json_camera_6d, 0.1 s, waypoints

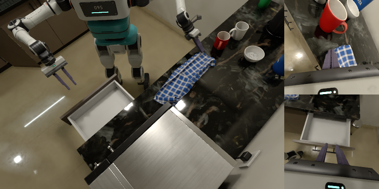R -418 -54 1046, 42 70 58, -73 64 -24, 34. L 404 -302 1196, 62 63 47, 23 43 -87, 2. Camera 1900, -9 -44 -89
{"right": {"position": [-0.418, -0.054, 1.046], "rotation": [0.541, 0.324, -0.776, -0.730, 0.639, -0.242], "gripper": 0.034}, "left": {"position": [0.404, -0.302, 1.196], "rotation": [0.753, -0.647, -0.122, 0.230, 0.433, -0.872], "gripper": 0.002}}

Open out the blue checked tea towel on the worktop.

{"right": {"position": [-0.418, -0.055, 1.045], "rotation": [0.537, 0.319, -0.781, -0.734, 0.634, -0.245], "gripper": 0.034}, "left": {"position": [0.394, -0.309, 1.202], "rotation": [0.756, -0.641, -0.131, 0.224, 0.442, -0.868], "gripper": 0.000}}
